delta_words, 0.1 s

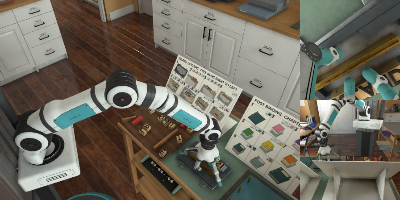R 199 1022 648, 0 100 1, 74 0 67, 41, tips 0 -30 147, 111 -36 130, 17 23 146, -17 22 146, -112 -36 130. Base. Camera 1057, -3 68 73, 100 5 0

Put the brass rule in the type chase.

R right 1 up 3 near 1 tipaway 5 cw 1 tipright 5 open 5t500500500i501500499m501502500r497505502l500500500 B500500500
